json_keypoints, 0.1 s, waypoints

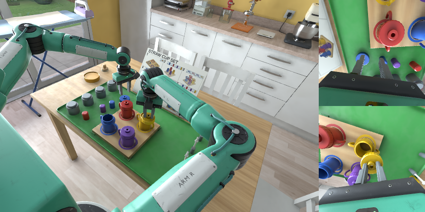R 579 -2 155, -1 0 -100, 48 -88 0, 23. L 651 226 133, 0 -1 -100, -98 21 0, 40. Base. Camera 131 -329 721, 63 39 -67, 60 -80 10
{"right": {"points": [580.2, -2.0, 275.1, 569.0, 16.3, 155.2, 589.4, -21.2, 155.1]}, "left": {"points": [650.6, 227.1, 253.4, 621.5, 232.2, 133.4, 679.8, 219.8, 133.5]}, "base": [0.0, 0.0, 0.000]}

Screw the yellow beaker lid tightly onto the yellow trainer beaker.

{"right": {"points": [590.0, 16.9, 276.4, 584.1, 24.3, 156.3, 596.4, 8.1, 156.4]}, "left": {"points": [659.7, 238.2, 244.1, 630.0, 236.2, 124.1, 689.5, 238.4, 124.1]}, "base": [-0.1, 0.7, 0.000]}
